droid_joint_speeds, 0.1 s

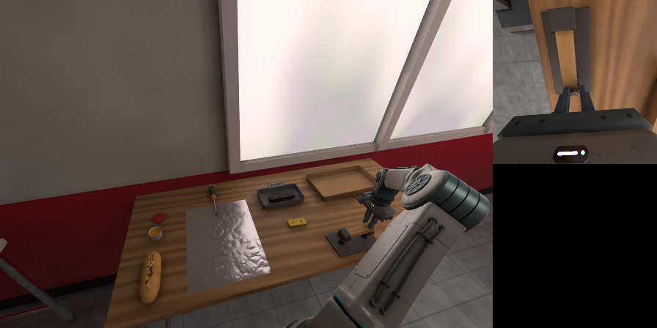R joints 73 55 29 77 -28 57 52, 397 -510 87, -2 2 -100, 100 -1 -2, 18. Torso joints 599. Base. Camera 8 125 768, 78 -24 -57, -29 -96 0

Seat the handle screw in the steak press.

[0.00, 0.00, 0.00, 0.00, 0.00, 0.00, 0.00, 0.84, 0.000, 0.000, 0.000, 0.00]
